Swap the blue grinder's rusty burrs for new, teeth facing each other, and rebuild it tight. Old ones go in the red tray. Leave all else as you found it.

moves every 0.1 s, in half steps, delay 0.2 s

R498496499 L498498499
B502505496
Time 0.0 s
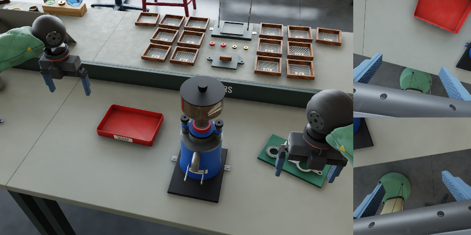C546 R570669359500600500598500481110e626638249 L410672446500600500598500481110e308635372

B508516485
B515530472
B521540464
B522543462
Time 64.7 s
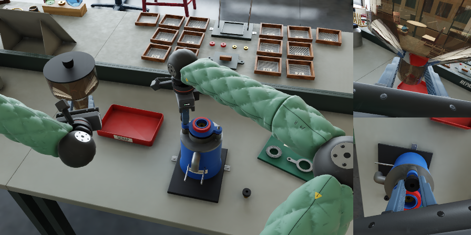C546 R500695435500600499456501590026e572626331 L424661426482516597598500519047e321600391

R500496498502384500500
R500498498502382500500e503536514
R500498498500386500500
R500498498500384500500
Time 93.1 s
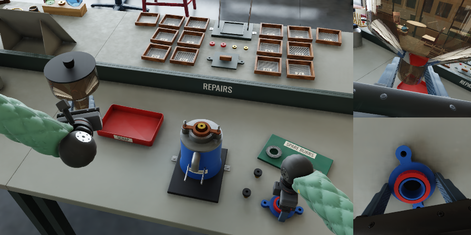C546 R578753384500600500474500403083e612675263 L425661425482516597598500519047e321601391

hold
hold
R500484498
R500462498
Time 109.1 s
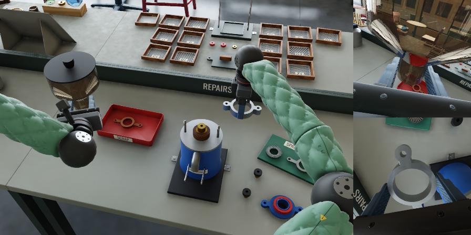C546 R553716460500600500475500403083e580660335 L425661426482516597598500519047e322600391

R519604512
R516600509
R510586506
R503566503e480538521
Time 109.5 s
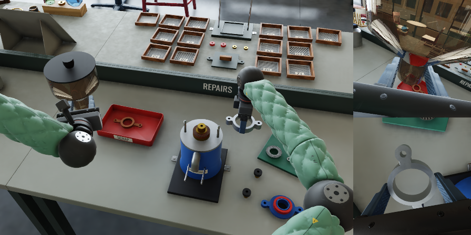C546 R557739463500600500475500403083e579672337 L425661426482516597598500519047e322600391

R500546500e482526519
R500530498
R499518496
hold
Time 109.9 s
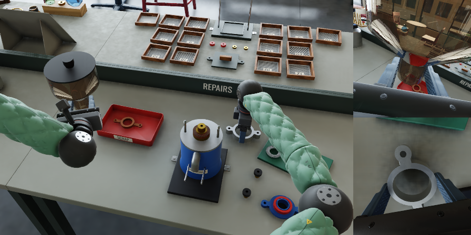C546 R558751463500600500475500403083e578676339 L425661425482516597598500519047e322600391

hold
R498496499500500500519
hold
hold
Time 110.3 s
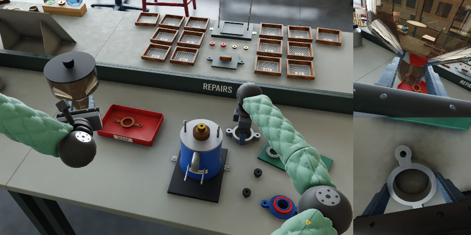C546 R558752463500600500475500403100e578677339 L425661425482516597598500519047e322600391

R500496498
R500492498
R500474498
R498448499500506500500
R493422496500538500500
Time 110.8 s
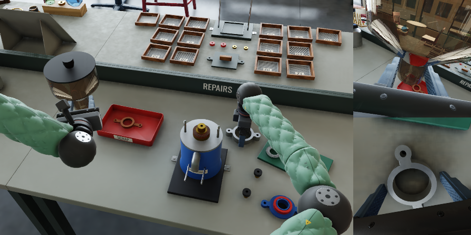C546 R558751463500600500475500403102e578676338 L425661426482516597598500519047e322600391

R487404489500574500500
R477396483500594500500
R470396476500600500500
R463398474500602500500e497454497
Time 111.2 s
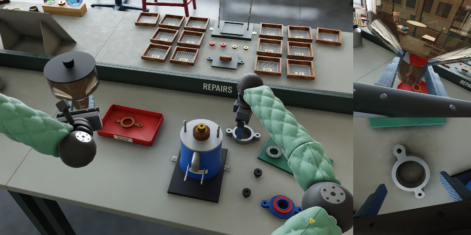C546 R555733461500600500437500423102e580668336 L425661425482516597598500519047e322600391

R463398474500602500460e495452497
R465400473500600500460e492454502
R465400473500602500460
R463402472500602500461
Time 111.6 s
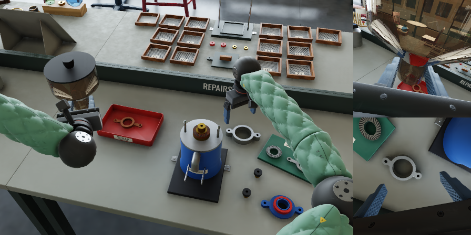C546 R548712456500600500401500484081e581657333 L425661425482516597598500519047e322600391

R458412471500600500500
R451426464498598500500
R443440458499600502500e493466497
R436460453500596500500e495470495
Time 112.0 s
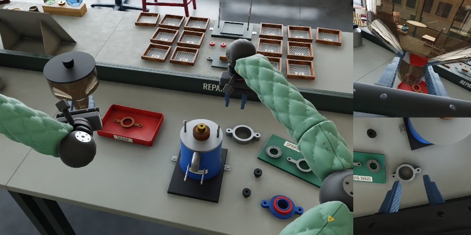C546 R541696451501600500411500545042e581647330 L425661426482516597598500519047e322600391

R430474448500592500500e497476495
R423486444500594500500
R421490442500594500500
R428506447498594500500
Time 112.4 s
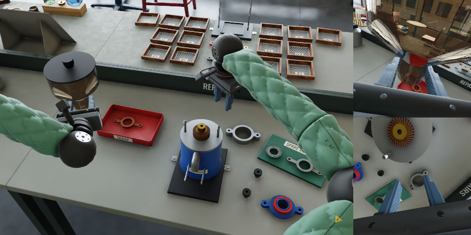C546 R528689442500600500459500591042e582640326 L425661425482516597598500519047e322600391

R443522460499590502500
R465540473500574502500
R485550487500548500500e498512509
R497552495500526500500
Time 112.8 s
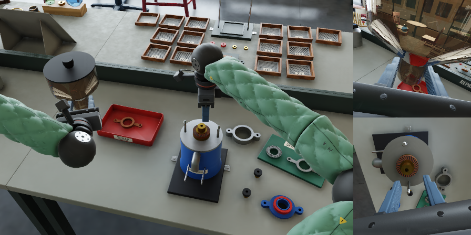C546 R514693432500600500528500596042e583639325 L425661426482516597598500519047e322601391

R497548497
R497534497
hold
R500500498500500500500
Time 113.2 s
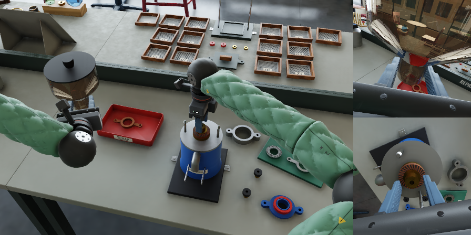C546 R514703431500600500539500592042e583641325 L425662426482516597598500519047e322600391

hold
R500496498500500500460
R500498498500496500460
R500498498500490500460
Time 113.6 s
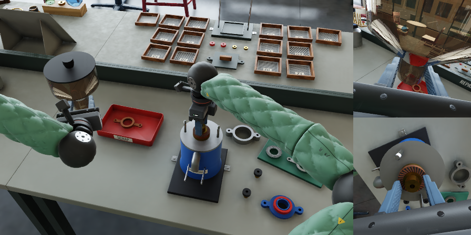C546 R514704431500600500539500592042e583642326 L425661425482516597598500519047e322600391

R500498498500462500472
R500498498500422500500
R500496498500394500500
R500496498500386500500e497522513
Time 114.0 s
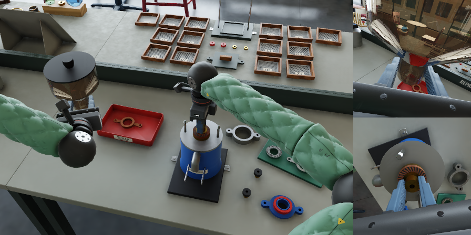C546 R514704431500600500511500599024e584643326 L425661426482516597598500519047e322600391

R500496498500384500500
R500496498500386500500
R500496498500386500500
R500498500500384500500e495522514
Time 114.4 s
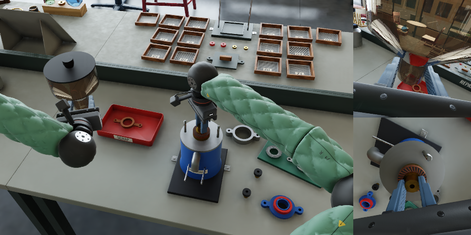C546 R514704431500600500436500577024e585647326 L425661426482516597598500519047e322600391

R500498500500386500500
R500498500500386500500
R500498500500384500500e496520511
R498496500500382500500
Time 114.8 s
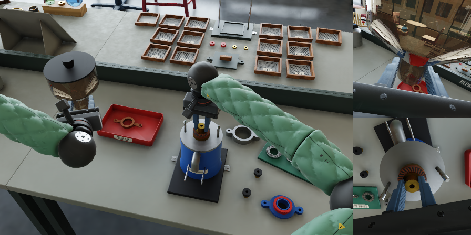C546 R514704431500600500400500506024e585650327 L425661425482516597598500519047e322600391

R498496500500386500500
R498496500500386500500e496518509
R498496499500384500500
R498496499500382502500
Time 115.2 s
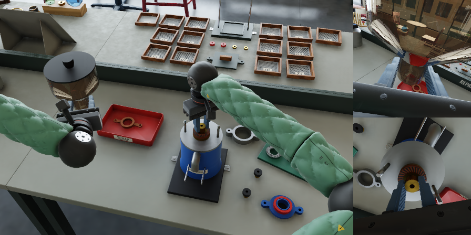C546 R514704431500600500428500431024e585653327 L425661425482516597598500519047e322600391

R498496499500386502500e496514509
R498498499500386500500
R498498499500386500500
R498498499500384500500
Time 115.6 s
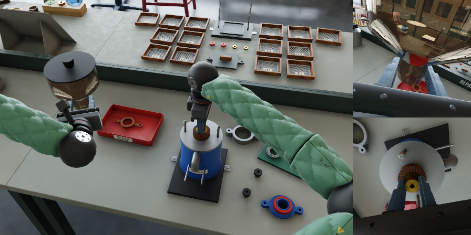C546 R514704431500600500502500400024e585655327 L425661426482516597598500519047e322600391

R498498499500384500500e494516512
R498498499500386500500
R498498499500384500500
R498496499500382500500
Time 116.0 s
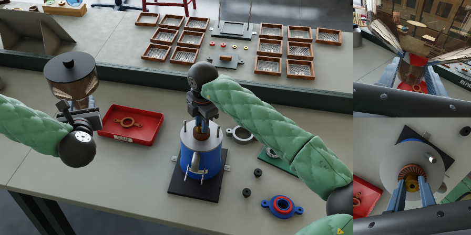C546 R514704431500600500574500433024e586657328 L425661426482516597598500519047e322600391

R498496499500386500500e494512510
R498496499500386500500
R498498499500412500500
R500498498500456500500
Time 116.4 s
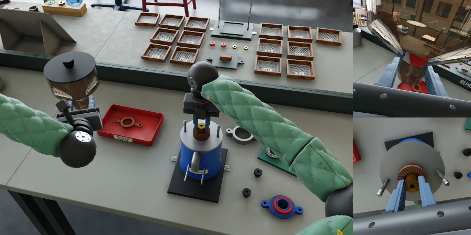C546 R514704431500600500600500499024e586659328 L425662426482516597598500519047e322601391

hold
hold
hold
hold
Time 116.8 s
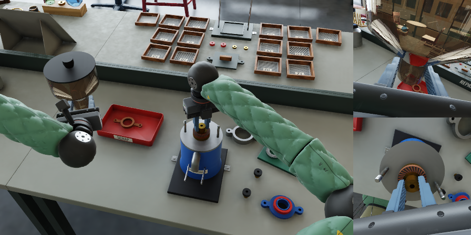C546 R514704431500600500596500528024e586660328 L425661426482516597598500519047e322601391

R498498499500506500510
R498498499500518500500
R498498499500556500500
R500496498500594500500e494494508
R500496498500614500500
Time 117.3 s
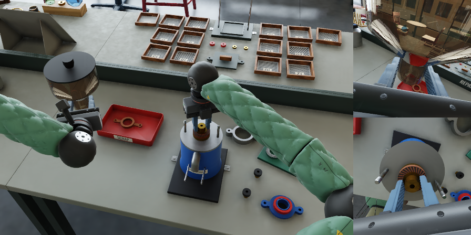C546 R514704431500600500599500512034e586660328 L425661426482516597598500519047e322601391

R500494498500618500500
R498496499500618500500
R500496498500618500500e494494508
R500498498500618500500
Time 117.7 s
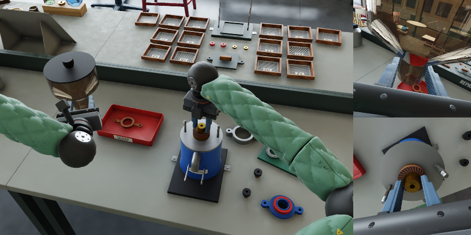C546 R514704431500600500569500428034e585658328 L425661425482516597598500519047e322600391

R500496498502618500500
R497498497502616500500e495496505
R497496497500618500500
R500496498500616500500
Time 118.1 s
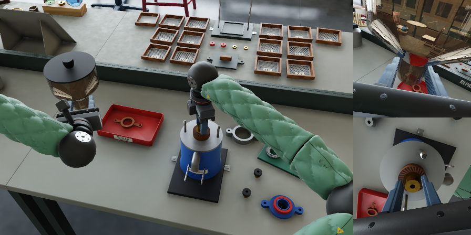C546 R514704431500600500494500400034e585655327 L425661426482516597598500519047e322600391

R500496500500620500500e492490508
R500496498500620500500
R498496499502616500500
R498496499502618500500
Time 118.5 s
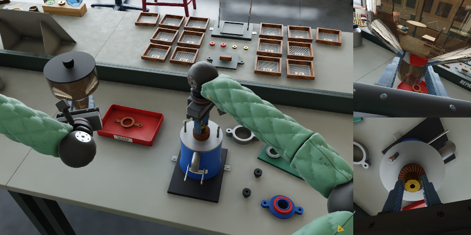C546 R514704431500600500421500438034e585652327 L425661426482516597598500519047e322601391

R500496498500618500500e492488508
R499496496500618500500
R500498498500618500500
R498498499500616500500
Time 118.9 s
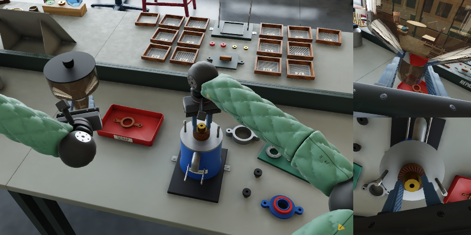C546 R514704431500600500401500517034e585649326 L425661426482516597598500519047e322600391

R500496498500618500500
R500496498500616500500e490484509
R500496498500618500500
R498496499500616500500
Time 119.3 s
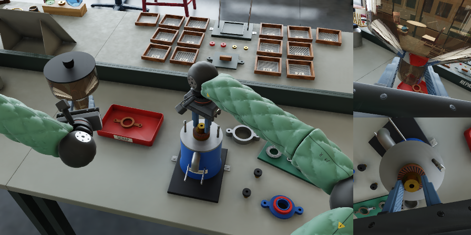C546 R514704431500600500447500584034e584647326 L425661426482516597598500519047e322600391

R497498497500616500500
R500498498500618500500
R500496498500608500500e490488509
R500496498500572500500
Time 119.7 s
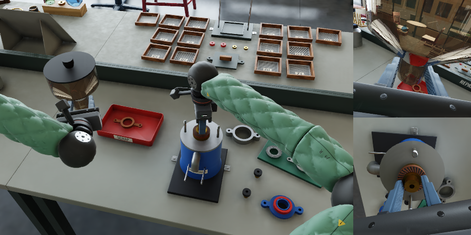C546 R514704431500600500516500599034e584644326 L425661426482516597598500519047e322600391

hold
hold
R500498498500500500500
hold
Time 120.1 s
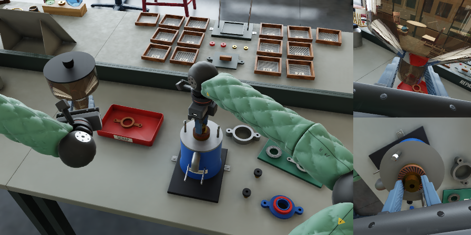C546 R514704431500600500546500589034e583642325 L425661426482516597598500519047e322600391

hold
R498496499500494500465
R498496499500482500500
R500498498500444500500
R500498498500408500500
R500498498500388500500e497522513
